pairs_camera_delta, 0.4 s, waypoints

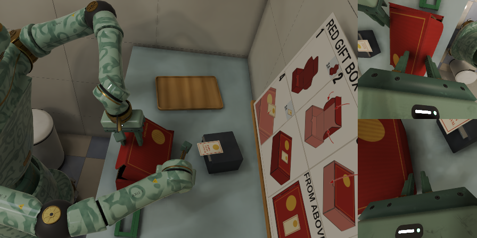R -15 176 957, -5 16 99, 99 13 3, 18. L -143 67 921, 12 64 75, -99 0 16, 43. Base. Camera 919, 9 -63 -77

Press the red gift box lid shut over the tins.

R: position x=+0 y=+1 z=+1 rotation rx=+0.1 ry=+0.0 rz=+0.0 grip=+1 | L: position x=+3 y=+14 z=+14 rotation rx=-2.2 ry=+14.1 rz=-12.0 grip=-1 | base forward=+0 left=+0 turn_left=+0.0
